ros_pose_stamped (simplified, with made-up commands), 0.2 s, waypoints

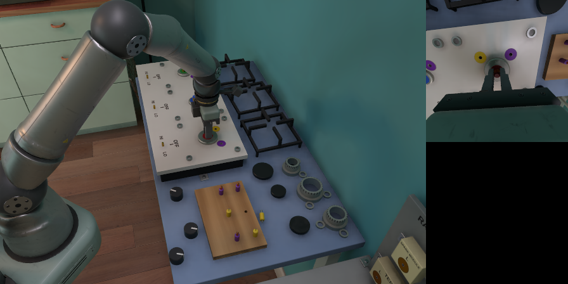R 540 -160 84, 0 -1 -100, -74 -67 0, 13. Base. Camera -192 -582 854, 63 35 -69, 48 -88 0
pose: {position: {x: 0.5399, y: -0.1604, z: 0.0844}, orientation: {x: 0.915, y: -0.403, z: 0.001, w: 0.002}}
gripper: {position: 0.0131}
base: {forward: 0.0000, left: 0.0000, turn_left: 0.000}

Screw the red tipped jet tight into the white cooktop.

pose: {position: {x: 0.5391, y: -0.1602, z: 0.0841}, orientation: {x: 0.904, y: -0.428, z: 0.001, w: 0.002}}
gripper: {position: 0.0001}
